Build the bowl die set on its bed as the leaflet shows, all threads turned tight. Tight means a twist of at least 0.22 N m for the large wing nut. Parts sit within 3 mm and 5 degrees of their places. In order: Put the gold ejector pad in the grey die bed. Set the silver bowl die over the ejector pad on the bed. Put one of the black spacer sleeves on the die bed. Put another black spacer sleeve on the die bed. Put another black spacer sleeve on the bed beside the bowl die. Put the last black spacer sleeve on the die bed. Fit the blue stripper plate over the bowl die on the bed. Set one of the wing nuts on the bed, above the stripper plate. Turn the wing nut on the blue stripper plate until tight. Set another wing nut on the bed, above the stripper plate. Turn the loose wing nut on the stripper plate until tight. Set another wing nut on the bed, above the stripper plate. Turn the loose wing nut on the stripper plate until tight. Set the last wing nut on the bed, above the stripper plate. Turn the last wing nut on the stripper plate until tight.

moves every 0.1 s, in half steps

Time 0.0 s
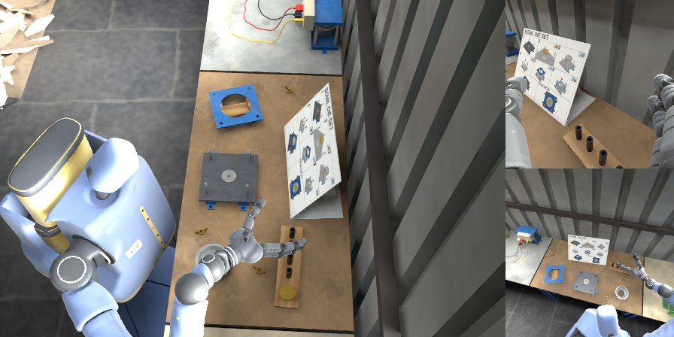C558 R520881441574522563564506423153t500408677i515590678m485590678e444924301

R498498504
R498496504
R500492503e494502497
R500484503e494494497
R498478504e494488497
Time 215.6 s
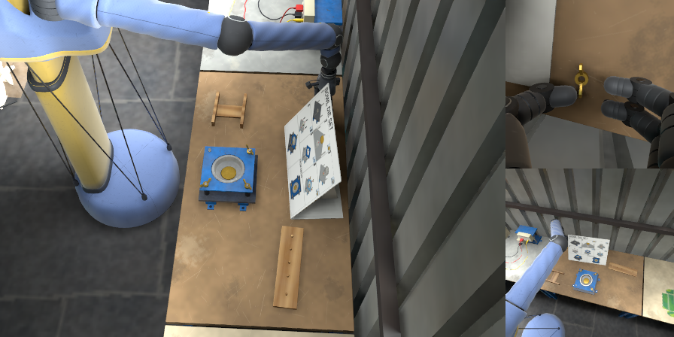C558 R571941604499600495483505598029t500474659i515525660m485525660e484804565

hold
R496498501
hold
hold
hold
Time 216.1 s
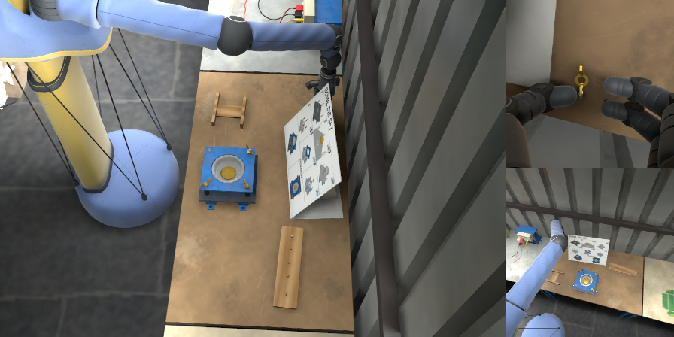C558 R571941604499600495483505598029t500474659i515525660m485525660e484805565

R497510491500498500500
R496524484500496500500
R495534483
R496534487499498499500t500504500i500496500m500496500e501528521
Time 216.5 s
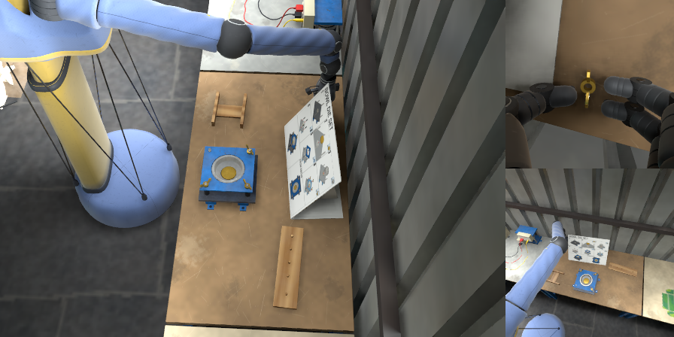C558 R571947601499600495482505598028t500474659i515525660m485525660e483808565

R497532494t500505500i500495500m500495500
R496526501
R497512503t500503500i500495500m500495500
Rt500503500i500495500m500495500
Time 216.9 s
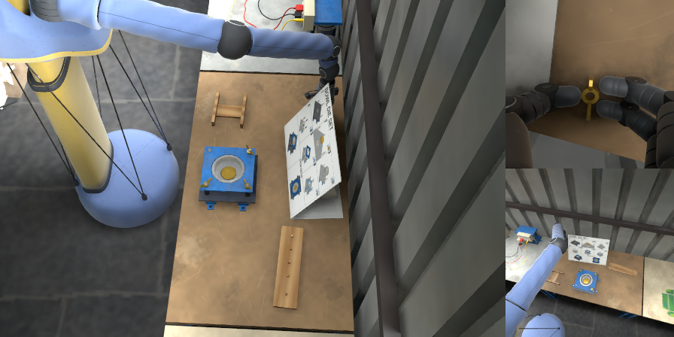C558 R571952601499600495481505598017t500479659i515519660m485519660e483811567

Rt500498500
Rt500497500i500495501m500496501
Ri500495500m500496500
Ri500495500m500496500
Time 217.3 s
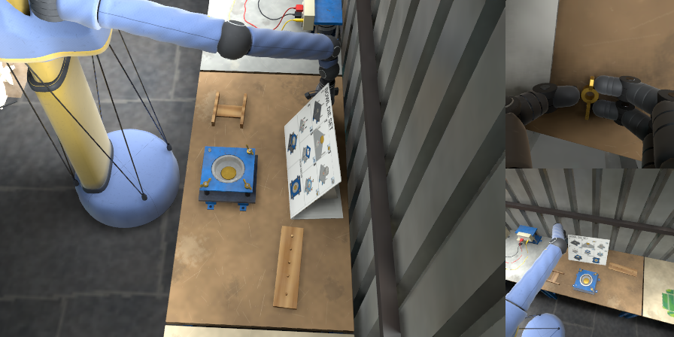C558 R571952601499600495481505598015t500477659i515514660m485514660e483811567

Ri500495500m500495500
R496498501i500495500
Ri500495500m500496501
Rt500503499i500500499m500501500
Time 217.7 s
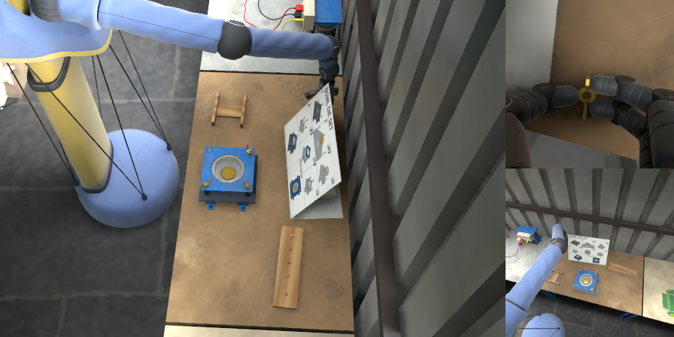C558 R571952601499600495481505598011t500476659i515509660m485510660e483811567

Rt500506498i500500499m500500499
Rt500508497i500498498m500498498
Rt500507497i500496498m500496498
hold
Rt500506498i500495498m500495499
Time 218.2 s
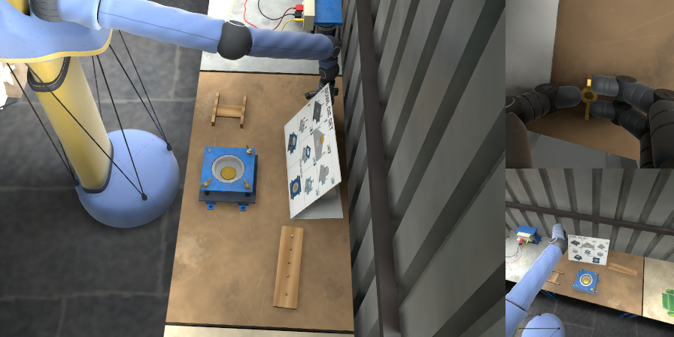C558 R571952601499600495481505598009t500479658i515510660m485511659e483811567

R497496503
R494482508t500505499i500496499m500497499
R490466515
R474454533t500504498
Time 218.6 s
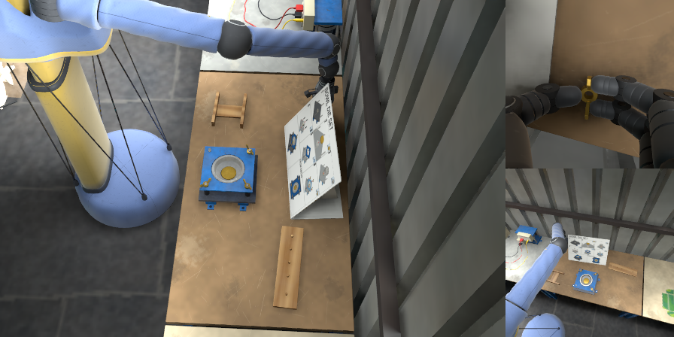C558 R570949602499600495481505598009t500479659i515510660m485511660e483808565

R455454548
R441454554
R435456548501498501500
R421456536501492501500e493468455
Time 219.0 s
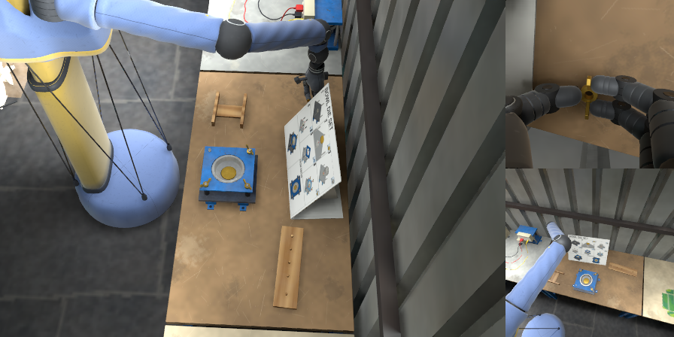C558 R561941611500600494481506598009t500479659i515510660m485511660e483801557

R410454519503490500500e492462442
R399454504504488502500e485460429
R400454496504486502500e481468427
R394458490503484503500e474476423
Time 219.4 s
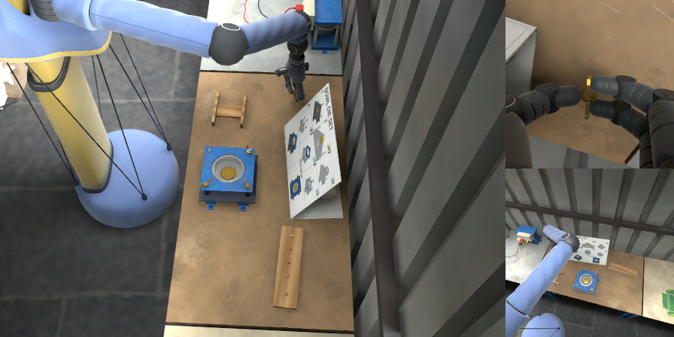C558 R539930614501600496472504596009t500479659i515510660m485511660e479791542

R394456484503482503500e471474423
R396460477503482503500e470472424
R400462468503480503500e465472425
R404468453503480503500e460476420
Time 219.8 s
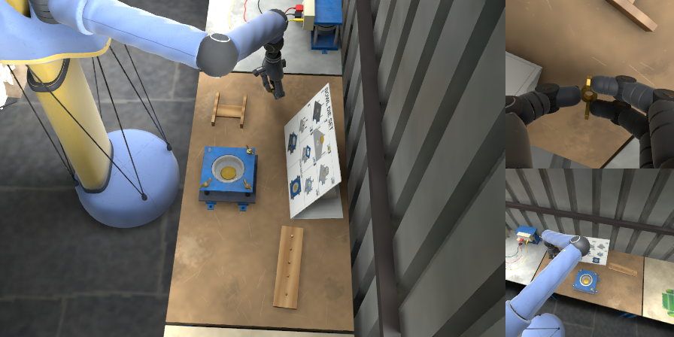C558 R517922609502600499459502591009t500479659i515510660m485511660e473785525

R408470441503480503500
R410484431501478504500
R419482423500478503500
R427484417499478501500e440482416
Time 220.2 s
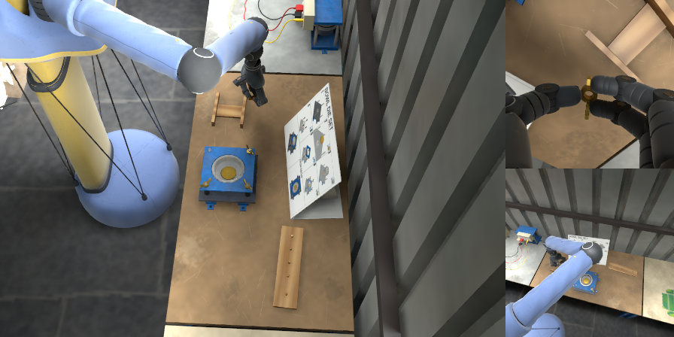C558 R499918594501600500445501584009t500479659i515510660m485511660e461780506

R430488415499478501500t500503498e436482418
R430490415499478501500e429490416
R430490415500478503500e424492420
R429490416500478503500e417496418
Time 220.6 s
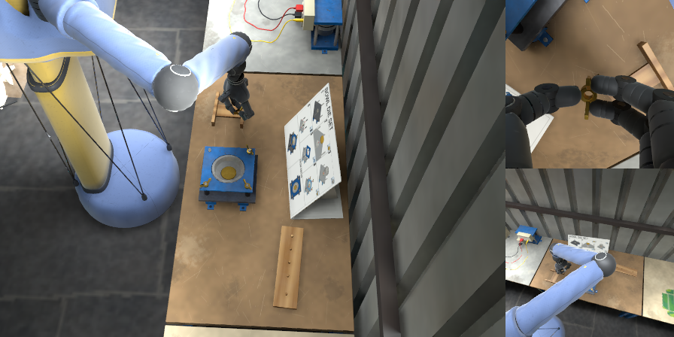C558 R486916578501600500434501575009t500479659i515510660m485510660e447777488

R429486413499478501500e413492420
R430486415499478501500
R429496416499478501500
R440514428499480501500e403530432
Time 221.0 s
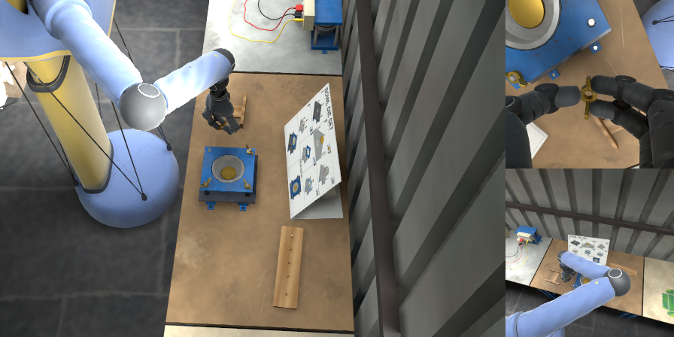C558 R471914559500600500422500563009t500479659i515510660m485510660e427776472

R452530441499484501500
R470540462497490500500e456540470
R489534486e483526488
R494524500e496518496
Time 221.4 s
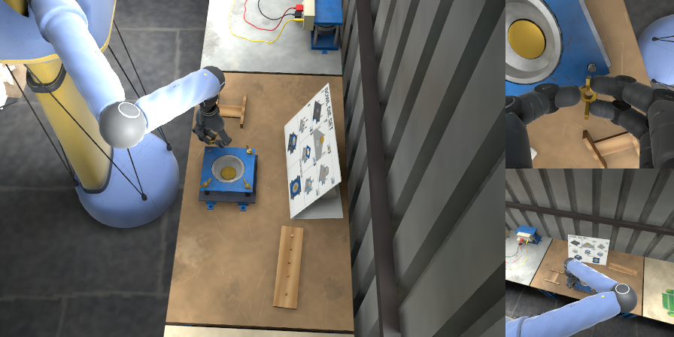C558 R463922547500600500416500554009t500479659i515510660m485510660e417784465

Re499504499
hold
hold
R489500491
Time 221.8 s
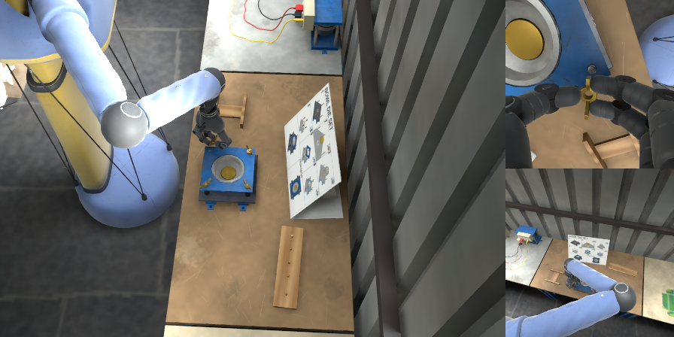C558 R463923548501600500416501555009t500479659i515510660m485510660e417784465

R484504483
R481504480
R482504484e465516481
R488508490e472522485
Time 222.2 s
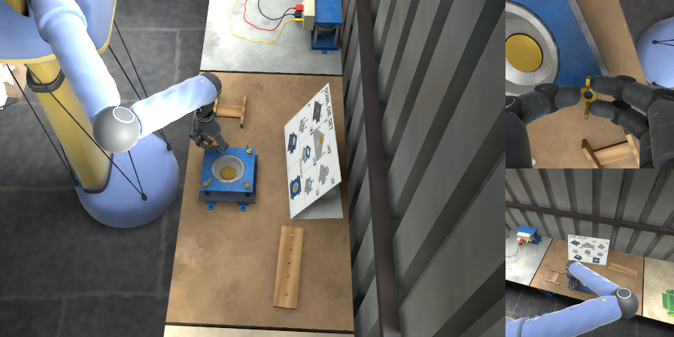C558 R460924543500600500416501555009t500479659i515510660m485510660e411786462

R494514497e486522494
R499516501
R500514503
R500514503
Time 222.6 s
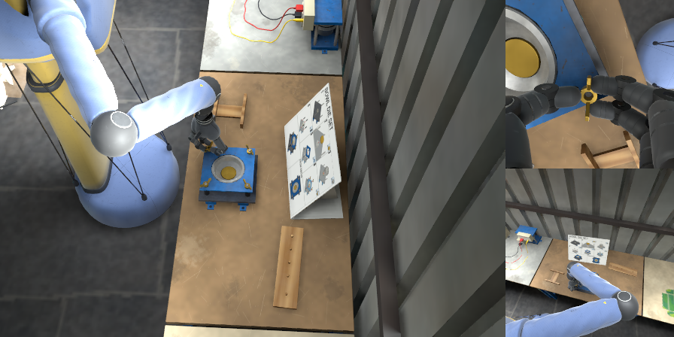C558 R459927543501600500416501555009t500479658i515510660m485510659e410789462

hold
hold
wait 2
R497500500
hold
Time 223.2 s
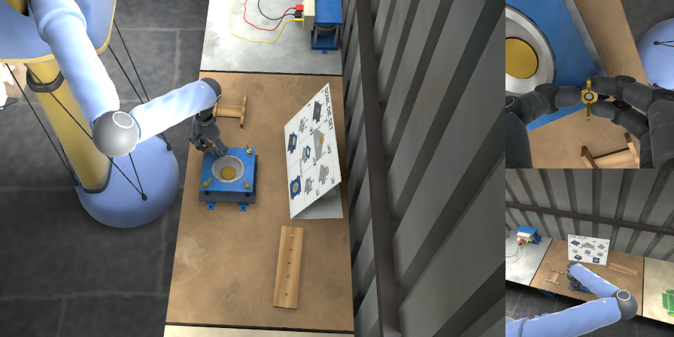C558 R459929543501600499416501555009t500479658i515509660m485511660e411789462

hold
R497500500500540500500t500504500m500496498
R499500501501582499500t500505499i500496498m500495497
R499500501503598500500m500494497e490506495
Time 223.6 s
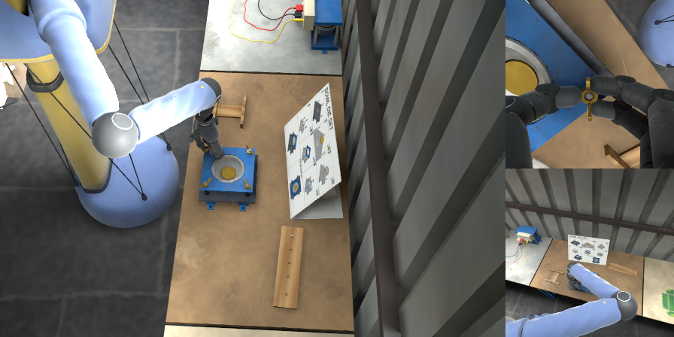C558 R459929543501600500442501582008t500480658i515509660m485511660e410790462

R499500501503600500500t500504499
R499500501500598500500t500502499i500498499m500496498
R499500501500600500500t500501500i500499500m500499500e494508497
R499498501500592500500t500499500i500501500m500501500
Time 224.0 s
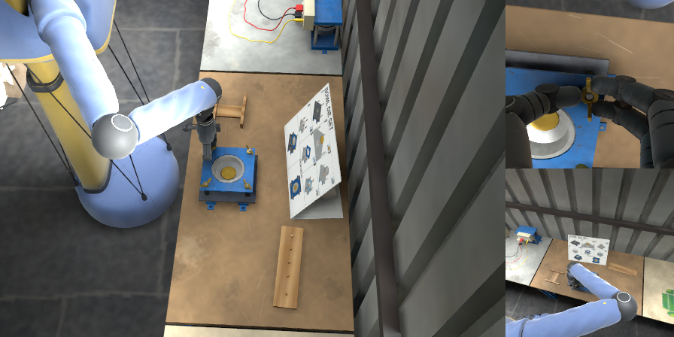C558 R459929543500600499510500599009t500480658i515510660m485512660e410792462

R499494501500556500500t500498500i500502500m500502500
R499488501t500496500i500504500m500503500
R499476501t500495500i500506500m500505500
R500468506t500489501i500517499m500515499
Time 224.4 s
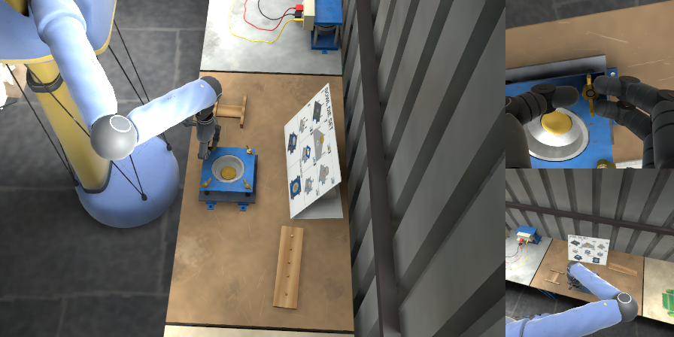C558 R459926543500600499526501597019t500475658i515515660m485517661e409791461

R502476517t500485505i500525503m500522502
R505488526t500482514i500528516m500526515e520494509
R502496528500500500500t500483516i500521517m500520517
R495498530t500491512
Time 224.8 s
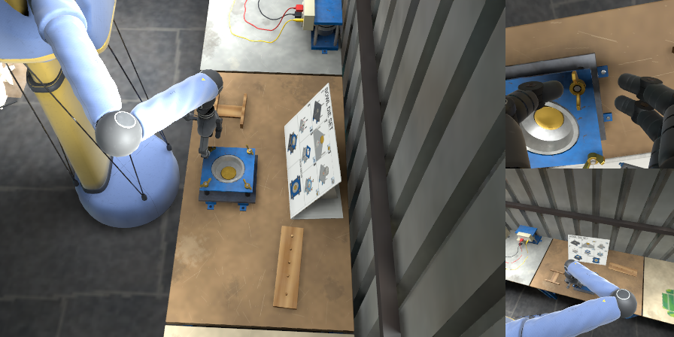C558 R460924548500600500526500597070t500454673i515546675m485546675e413790463

R479498536i500503505m500503505
R473496545t500499502
R490496551t500501500
R516496551t500501499e547504530
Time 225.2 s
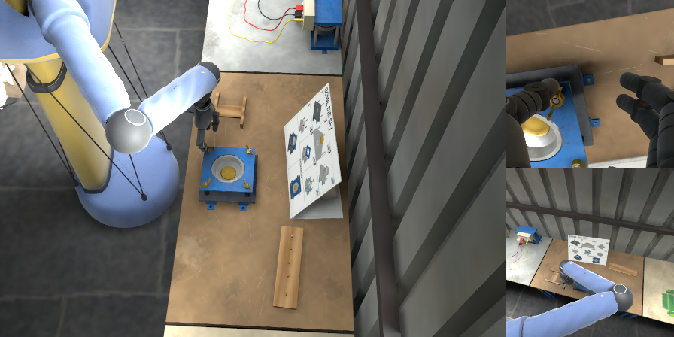C558 R457924555501600499526500597075t500450677i515547678m485547678e418792467

R537498536t500503499e543500528
R550496516e526494516
R553496486t500502500
R536498463
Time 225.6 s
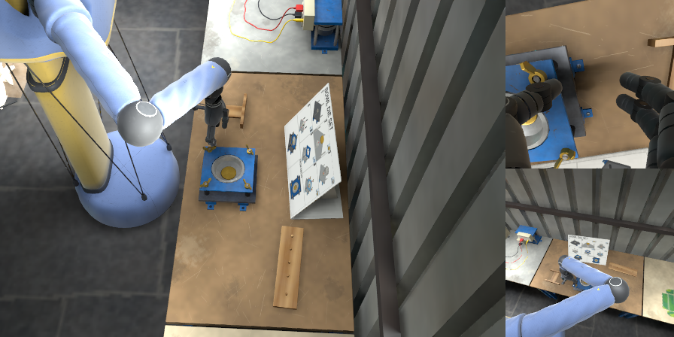C558 R467924558500600499526501596071t500454676i515547678m485547678e425791471

R510498449
R486496450t500498501
R461496465t500497501
R447498487t500496501
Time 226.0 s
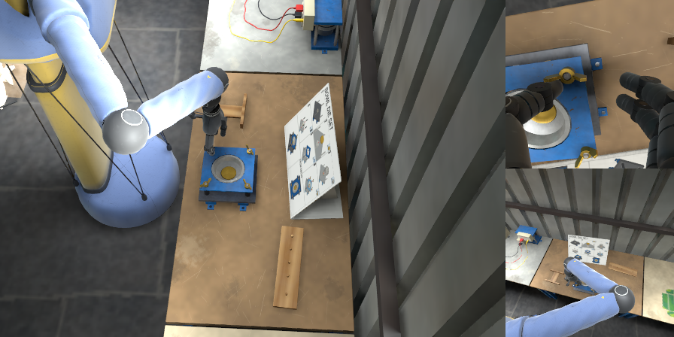C558 R464924549500600500526500597071t500454677i515547678m485547678e416790465

R447498514t500496500
R461498537e508502503
R483498552e532502516
R510498554e546506528
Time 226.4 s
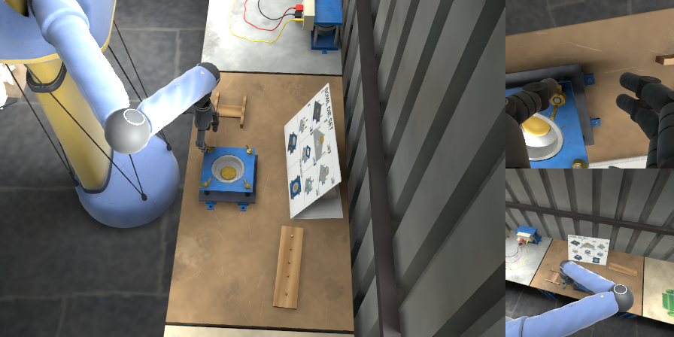C558 R457924556501600500526500597076t500448677i515547678m485547678e418791466

R531498542t500503500e543502525
R548496521e531500521
R555496492t500504500e506498503
R546498467e483496488
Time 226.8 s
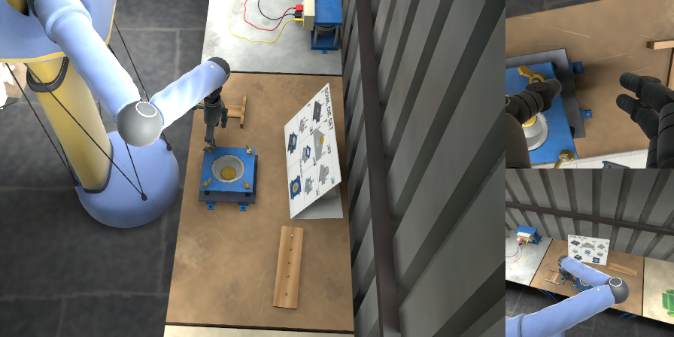C558 R467924558500600499527501596071t500453677i515547678m485547678e425791471

R518498452e461496473
R492496447t500498500e449492466
R466496458
R451496480t500497500
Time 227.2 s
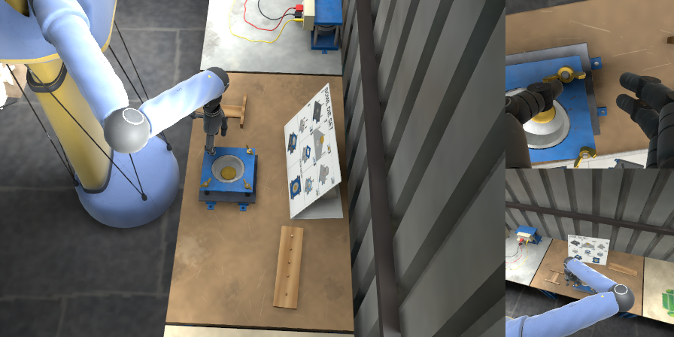C558 R464924549500600500526500597071t500454677i515547678m485547678e417790466

R449496507t500496500
R458498531
R477498549
R501498554
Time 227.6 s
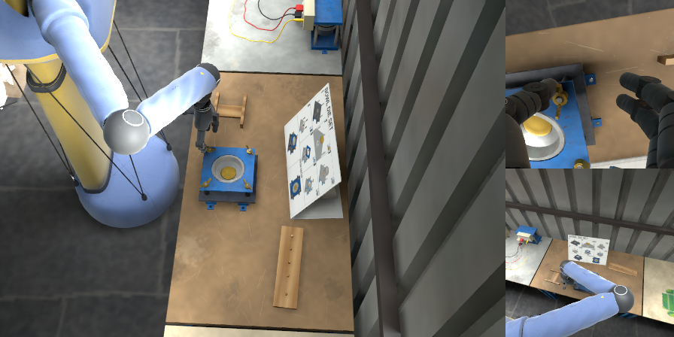C558 R457924555501600499526500597076t500448677i515547678m485547678e417792466

R526498545t500502500e543500525
R543496528t500504500e537496525
R552496500t500504500e514496509
R553496475t500503500e490496493
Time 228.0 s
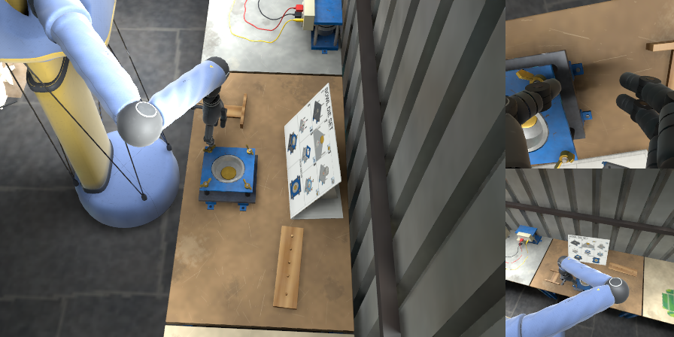C558 R464924559500600499527501596073t500452677i515547678m485547678e425791471

R527498455t500501500e468494478
R500498448t500499500e453496470
R472498455e446496466
R453496473t500497500
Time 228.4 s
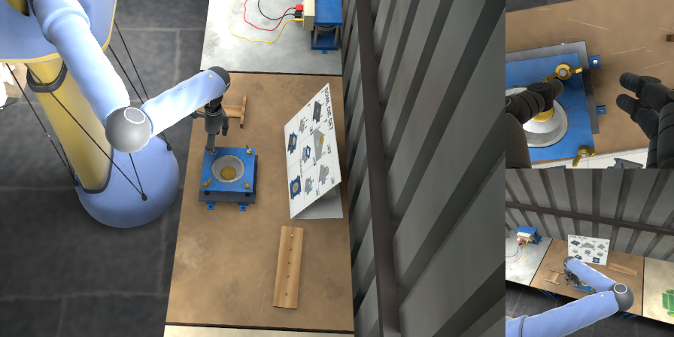C558 R465924549500600500526500597070t500454676i515547678m485547678e418790466

R446496501t500496500
R451496521
R469498535
R486498538
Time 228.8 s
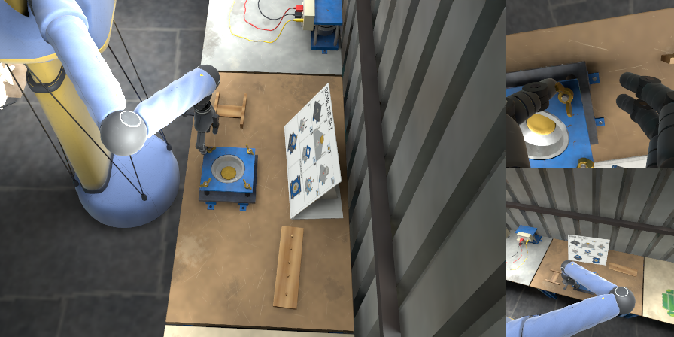C558 R457924552501600500525500597076t500448677i515547678m485547678e415791465

R496498534
R501498530t500507500
R502498526t500511500
R502498523t500516500
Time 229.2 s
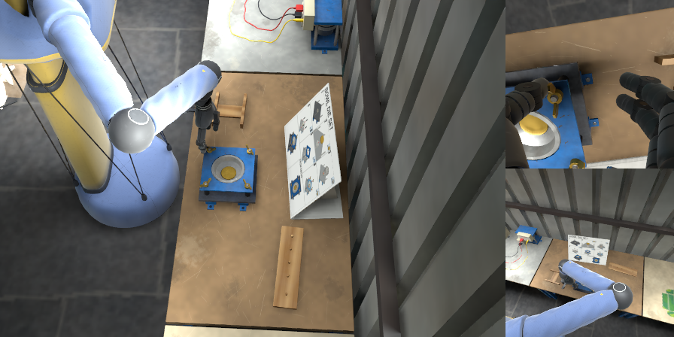C558 R458924556500600499525501597086t500439676i515547678m485547678e420792467

Rt500520500
Rt500523500
Rt500526499
Rt500528499
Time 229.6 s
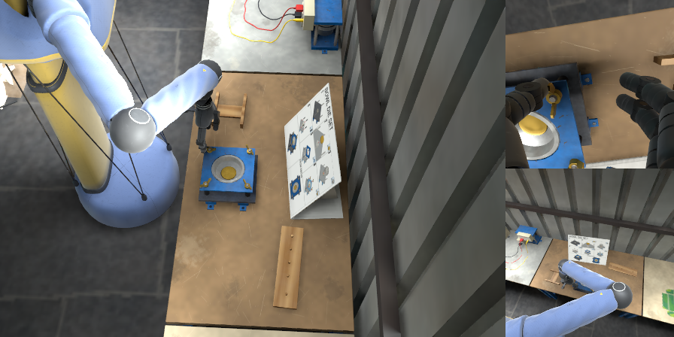C558 R458924556500600498525502597086t500439676i515547678m485547678e421792468

R501498516t500530498
R505498520t500532498e501496499
R509498524t500534497
R509498524t500536496
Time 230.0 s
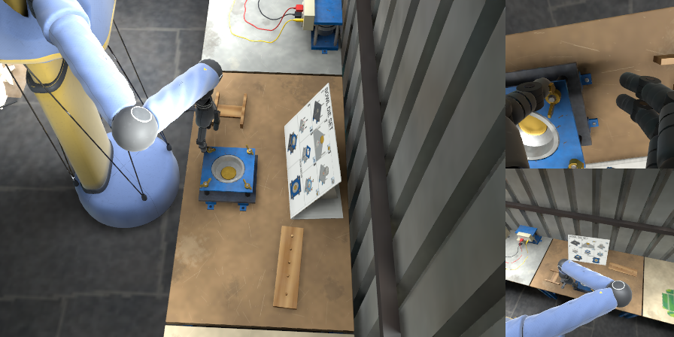C558 R458924557500600498526502597084t500440677i515547678m485547678e422791469

Rt500538495
Rt500540494
Rt500542494
R505496520t500543493
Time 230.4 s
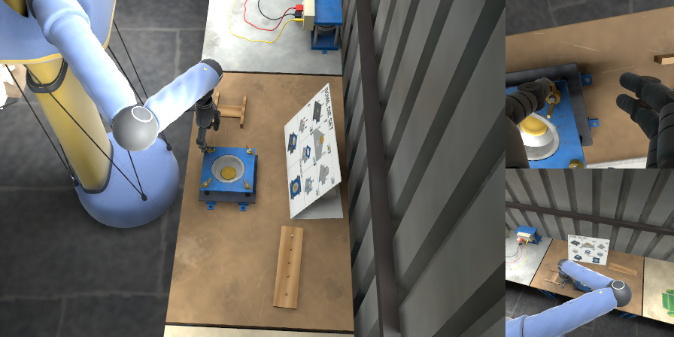C558 R458924556499600498526502596082t500442677i515547678m485547678e423791469

R498496513t500543492
R491496505t500543492
R489490503
R489480503t500537492
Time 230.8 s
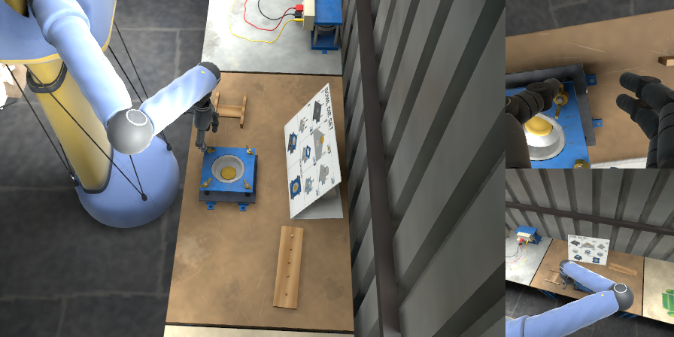C558 R457924554500600499525501597071t500454677i515547678m485547678e419791467

R490458510
R492432515t500530492
R494414517501502499500t500526492e478462485
R487414507t500491502
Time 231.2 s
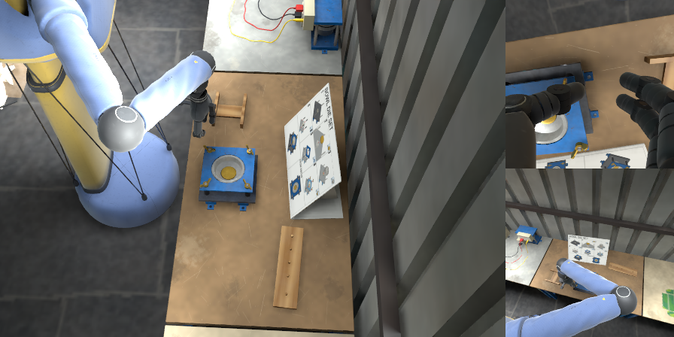C558 R455910556501600500526500597042t500483670i515547678m485547678e415786464

R474408502t500474506
R458406502t500472506
R448412503
R446424504t500492501e465470486
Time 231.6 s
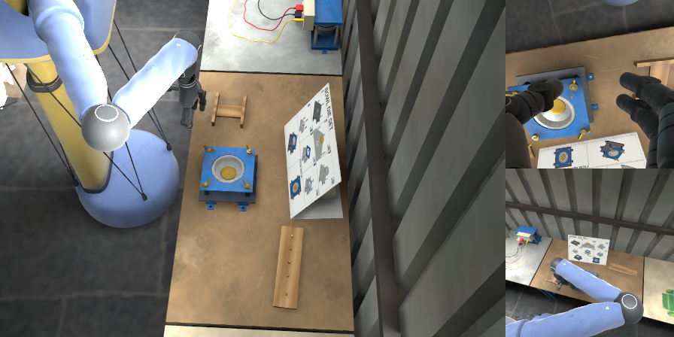C558 R446892555501600500526499596070t500454676i515547678m485547678e407779460

R457442507e476466492
R471462508e483468494
R486480505t500499500e487482495
hold
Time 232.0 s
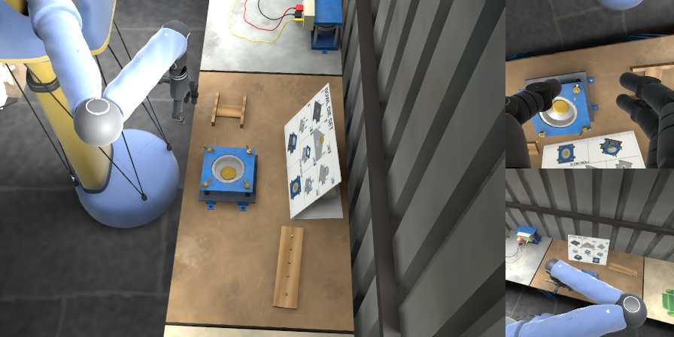C558 R441885556501600500526500596072t500453677i515547678m485547678e404773459

hold
hold
hold
hold
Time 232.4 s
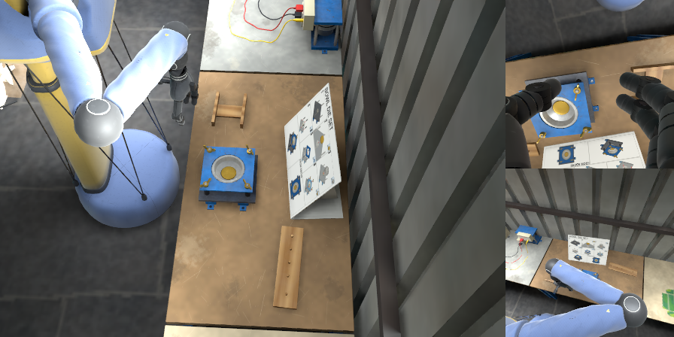C558 R441885555500600500526500596072t500452677i515547678m485547678e404773459

R498496504
R500496506
hold
hold
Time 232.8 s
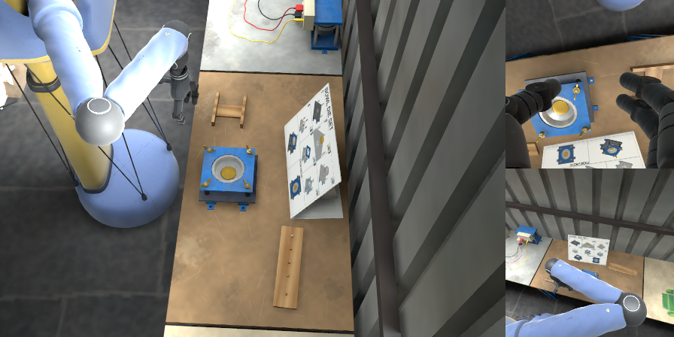C558 R441885556500600500526500596072t500452677i515547678m485547678e405773460

hold
hold
hold
hold
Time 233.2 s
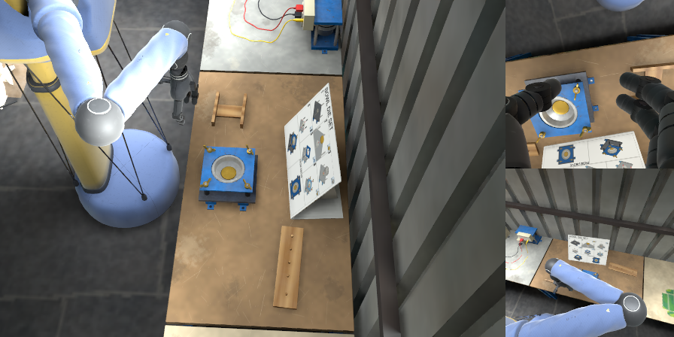C558 R441885556500600500526500596072t500452677i515547678m485547678e405773460

hold
R497498503
